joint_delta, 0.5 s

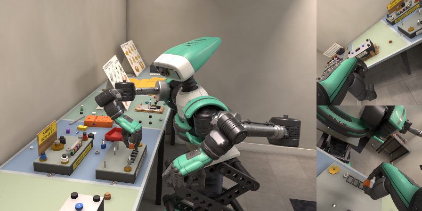R joints 109 -4 -77 73 124 -94 -74, 380 162 99, -1 -1 -100, -92 38 0, 7, tips 15 30 124, 16 60 125, 6 45 63, -10 43 56, -22 42 51. L joints 95 136 -63 105 126 -74 -36, 283 580 166, 1 0 -100, -99 16 -1, 23, tips 16 -20 107, 17 -73 108, 6 -43 74, -10 -40 66, -22 -39 60. Torso joints 115. Base. Camera 509 1290 663, -19 -93 -33, -98 18 5

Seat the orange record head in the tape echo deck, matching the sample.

R516496447495529525447493t502514496i502488496m500499500r500500500l500500500 L500500498500500501500499t499500500i500500500m500500500r500500500l500500500 T501 B500500500
